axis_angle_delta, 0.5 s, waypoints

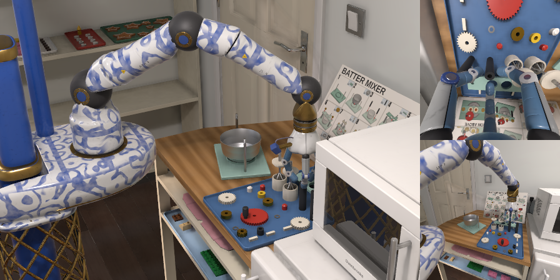R 515 -346 898, -1 -1 -100, 44 90 -1, 30, tips 0 -23 147, 20 11 147, -20 11 146. Base. Camera -266 -1564 1753, 35 82 -45, 91 -41 -4

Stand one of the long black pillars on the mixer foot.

position: 0.1 0.0 -2.0; rotation: -0.68 -0.73 -0.10 0.1; gripper: 3.0; index: 0.0 0.0 0.0; middle: 0.0 0.0 0.0
base: 0.0 0.0 0.0
